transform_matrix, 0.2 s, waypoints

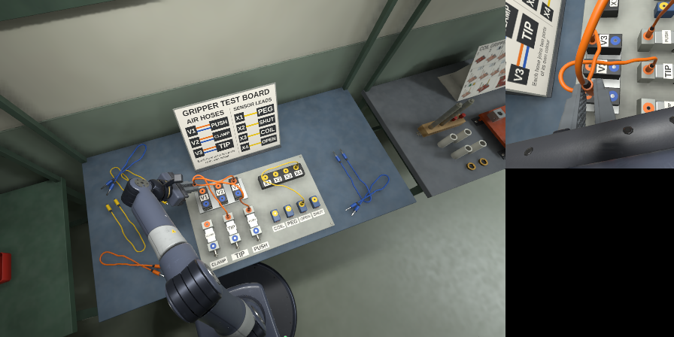R 548 28 216, 15 -62 -77, -95 -31 6, 13. Base. Camera 210 -50 1086, 35 -16 -92, -34 -94 3
matrix: 0.275 -0.950 0.149 0.548 -0.720 -0.306 -0.623 0.028 0.638 0.064 -0.768 0.216; gripper: 0.013
base: 0.000 0.000 0.000

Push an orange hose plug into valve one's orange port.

matrix: 0.220 -0.959 0.178 0.595 -0.681 -0.282 -0.676 0.030 0.698 0.027 -0.715 0.196; gripper: 0.000
